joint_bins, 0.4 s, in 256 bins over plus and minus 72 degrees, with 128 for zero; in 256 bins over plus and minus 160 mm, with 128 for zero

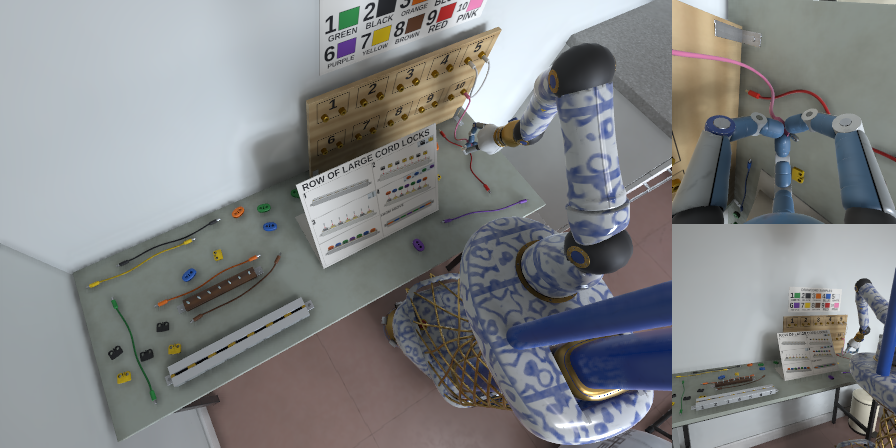R joints -10 47 -28 125 127 34 57, 535 -72 68, 52 8 -85, -85 12 -51, 6, tips 0 -9 130, 11 4 133, -11 5 133. Torso joints 586. Base. Camera -18 605 1016, 38 -16 -91, -29 -96 4

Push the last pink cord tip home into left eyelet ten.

145 130 136 106 103 147 140 0 128 129 128 126 127 126 130 127 127 128 128 128 128
